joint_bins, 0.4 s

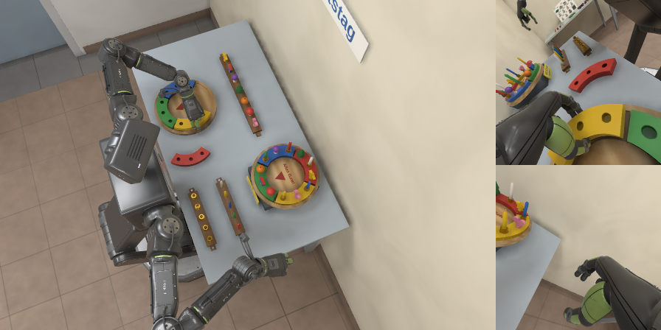R joints 59 111 -64 132 69 -49 44, 351 -430 235, 5 -1 -100, 99 -15 5, 60, tips 15 9 125, 24 84 126, 6 84 125, -10 40 66, -21 39 60. L joints 68 89 -102 115 119 -46 -85, 277 315 51, 0 -2 -100, -5 100 -2, 43, tips 15 -18 124, 24 -76 125, 6 -76 125, -10 -42 56, -22 -41 51. Torso joints 454. Base. Camera 182 -558 1712, 14 33 -93, 93 -38 1

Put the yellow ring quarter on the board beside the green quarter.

128 128 128 128 128 128 128 161 128 128 128 128 128 128 128 128 128 128 128 128 128 128 128 126 126 127 124 130 128 123 76 128 128 128 128 128 128 128 128 128 128 128 128 128 128 128 128 128 128 128
